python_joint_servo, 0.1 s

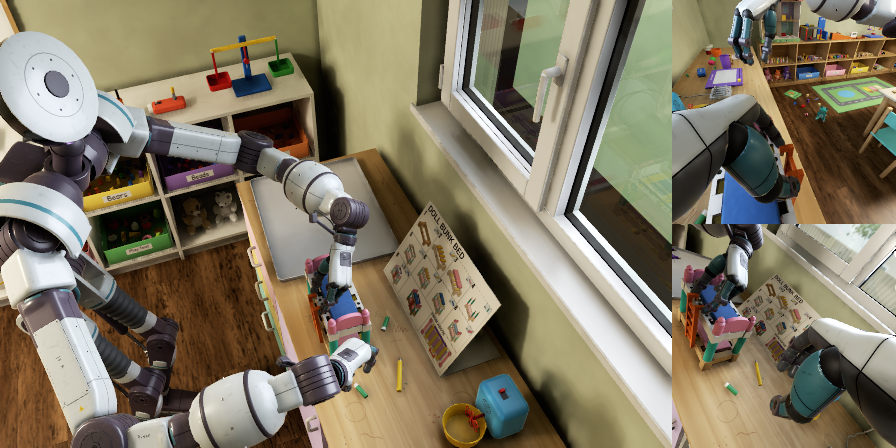R joints 64 51 -31 88 88 -69 -39, 777 -334 274, 8 13 -99, 56 81 15, 40, tips 22 28 153, 33 88 154, 9 88 154. L joints 76 27 -61 84 98 -71 -15, 666 -60 204, -49 -20 -85, -37 93 -1, 33, tips 22 -21 153, 21 -93 155, 9 -56 79. Torso joints 496. Base. Camera 843 -1106 1564, -8 70 -71, 100 6 -5
right.servo_j([1.113, 0.885, -0.540, 1.530, 1.542, -1.208, -0.673])
right.gripper.move(0.040)
right.move_thumb(0.022, 0.028, 0.153)
right.move_index(0.033, 0.088, 0.154)
right.move_middle(0.009, 0.088, 0.154)
left.servo_j([1.323, 0.469, -1.056, 1.468, 1.714, -1.236, -0.261])
left.gripper.move(0.033)
left.move_thumb(0.022, -0.021, 0.153)
left.move_index(0.021, -0.093, 0.155)
left.move_middle(0.009, -0.056, 0.079)
torso.move(0.496)
base.move(0.000, 0.000, 0.000)

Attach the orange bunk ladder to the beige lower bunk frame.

right.servo_j([1.113, 0.884, -0.540, 1.529, 1.542, -1.208, -0.674])
right.move_thumb(0.021, 0.028, 0.153)
left.servo_j([1.322, 0.461, -1.048, 1.439, 1.732, -1.247, -0.280])
left.gripper.move(0.018)
left.move_thumb(0.023, -0.040, 0.150)
left.move_index(0.024, -0.076, 0.152)
